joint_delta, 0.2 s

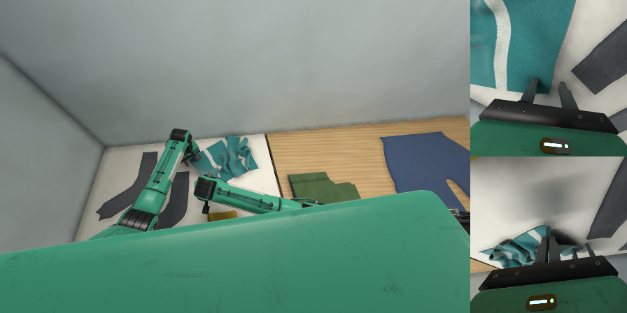R joints 19 7 -66 96 -6 -87 68, 455 54 859, 46 -2 -89, 3 100 0, 4. L joints 25 4 -23 69 14 -90 49, 612 151 815, 0 -1 -100, -49 87 -1, 44. Torso joints 834. Base. Camera 123 -9 1610, 52 -8 -85, -14 -99 0

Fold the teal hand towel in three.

R500500500499501500499502 L500500500495499506499500 B500500500
